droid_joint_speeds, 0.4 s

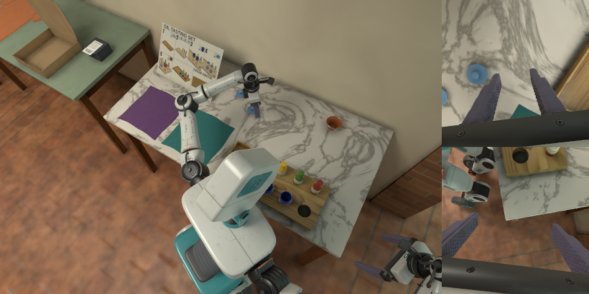R joints 139 69 -115 88 -49 104 -70, 399 -350 220, -4 42 -91, 100 9 0, 128. L joints 111 67 -91 88 -78 100 -5, 480 399 140, 11 -12 -99, -47 -88 5, 51. Torso joints 224. Base. Camera -59 -219 1246, 22 43 -87, 83 -55 -6

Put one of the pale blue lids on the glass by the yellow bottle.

[0.00, 0.00, 0.00, 0.00, 0.00, 0.00, 0.00, 0.00, -0.16, -0.13, -0.19, -0.60, -0.26, -0.20, 0.27, 0.60, 0.002, 0.000, 0.000, 0.000]
